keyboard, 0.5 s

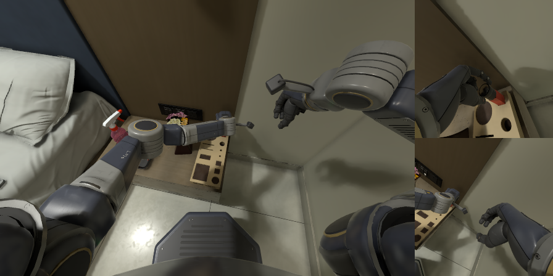R 213 327 297, 0 100 0, 14 0 99, 23, tips 15 28 124, 24 66 125, 7 66 125, -10 40 66, -22 40 59. L 97 631 533, 0 98 21, -4 21 -98, 10, tips -3 -29 125, 33 -63 126, 6 -45 70, -10 -42 62, -21 -41 56. Base. Head 0 54. Camera 757, 0 81 58, 100 0 0

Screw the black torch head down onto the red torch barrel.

L> z16 thumb 22 12 0 index -19 -11 0
